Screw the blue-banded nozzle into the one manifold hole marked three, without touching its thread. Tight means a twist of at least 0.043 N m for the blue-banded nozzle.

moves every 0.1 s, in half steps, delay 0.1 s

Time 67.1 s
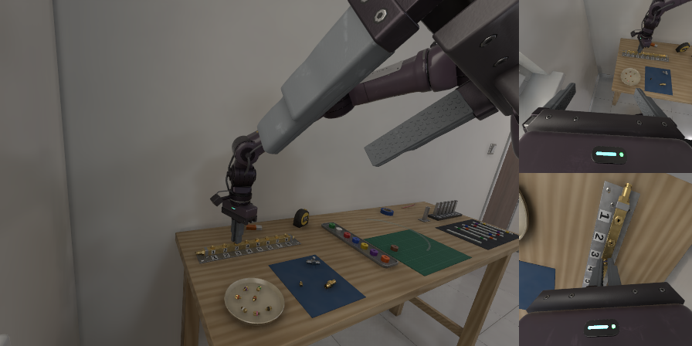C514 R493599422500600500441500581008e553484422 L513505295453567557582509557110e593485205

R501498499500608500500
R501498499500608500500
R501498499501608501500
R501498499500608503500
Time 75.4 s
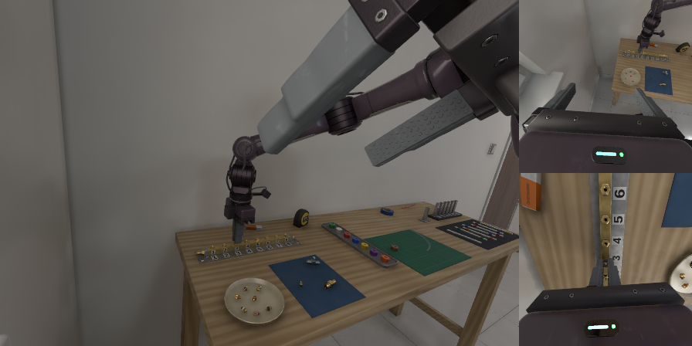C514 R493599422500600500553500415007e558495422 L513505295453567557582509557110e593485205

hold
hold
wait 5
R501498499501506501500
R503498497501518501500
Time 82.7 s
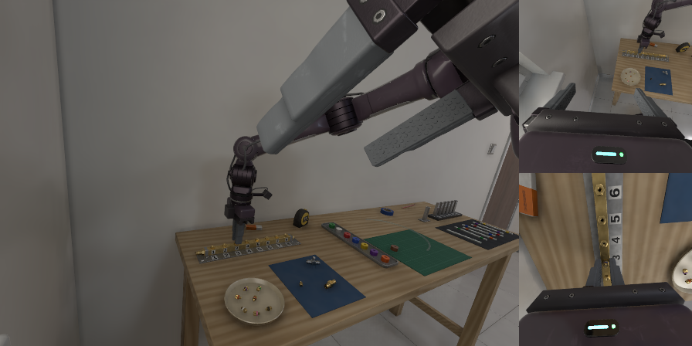C514 R493599422500600500547500412015e559495422 L513506295453567557582509557110e593485205

R504472499
R507466499501500501500
R509464498502500506500
R512464495504500510500
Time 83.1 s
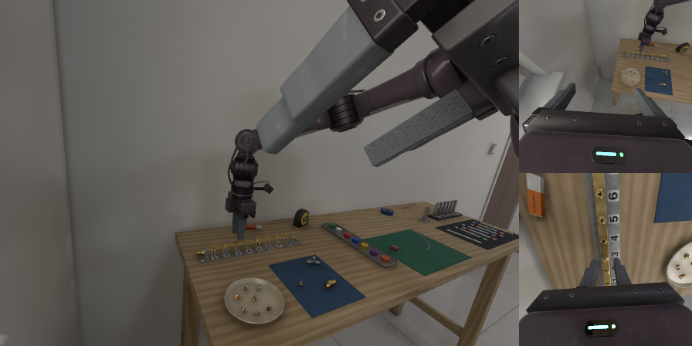C514 R494592421498600501547502412030e562491427 L513505295453567557582509557110e593485205

R517458493506500516500
R525452492511500522500
R528450489514500528500
R528454486512500529500
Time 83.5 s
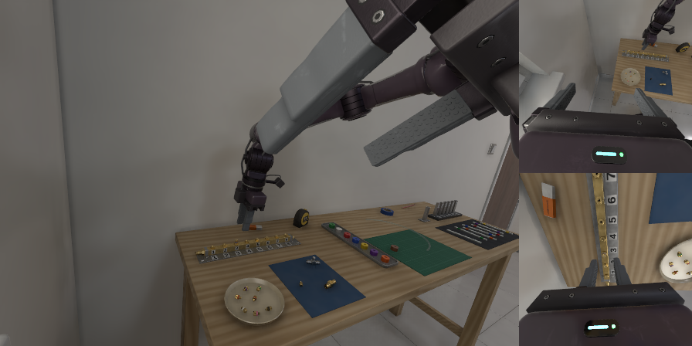C514 R497584420485599508546514412030e570483435 L513505295453567557582509557110e593485205

R523460487508498525500
R518468490506498519500
R512478492506500513500
R509486495504500507500
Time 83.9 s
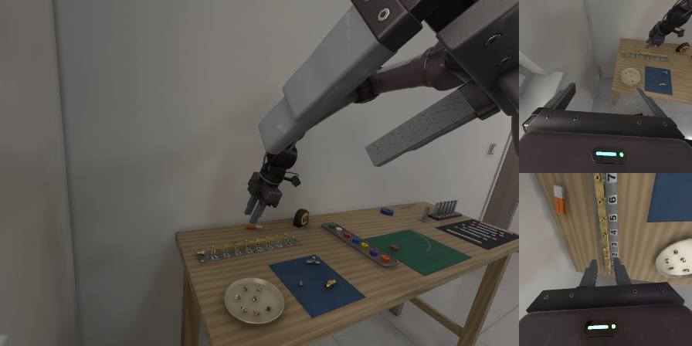C514 R501576418468594514543528414030e577469441 L513505295453567557582509557110e593485205

R507492496501500504500
hold
hold
hold
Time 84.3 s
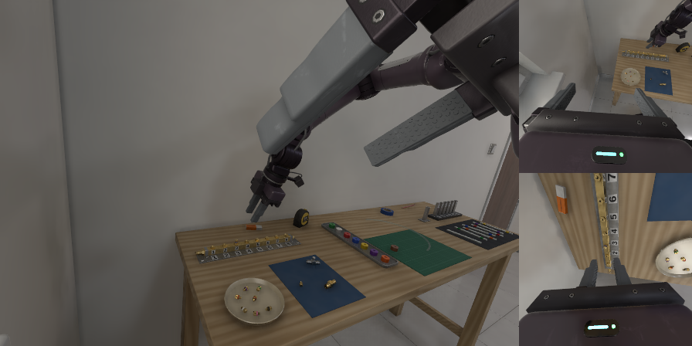C514 R502575417466593516542530414030e578467442 L513505295453567557582509557110e593485205

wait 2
R500498500
hold
R503498500
hold
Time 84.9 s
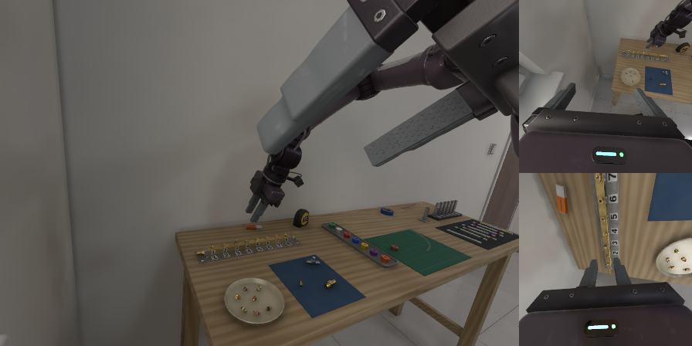C514 R502575418466593516542530414030e577467442 L513505295453567557582509557110e593485205

hold
hold
hold
hold
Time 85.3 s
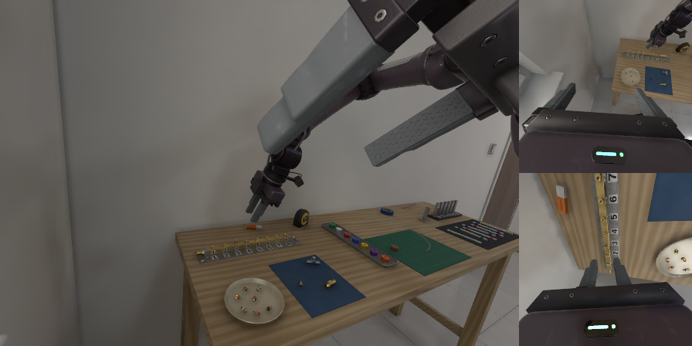C514 R502575418466593516542530414030e578467442 L513505295453567557582509557110e593485205

hold
hold
hold
hold
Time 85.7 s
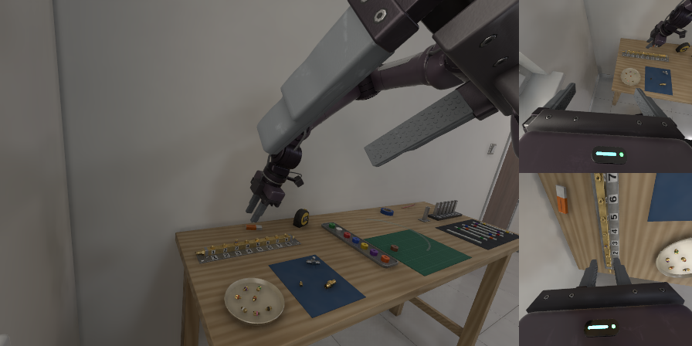C514 R502575418466593516542530414030e578467442 L513505295453567557582509557110e593485205

done
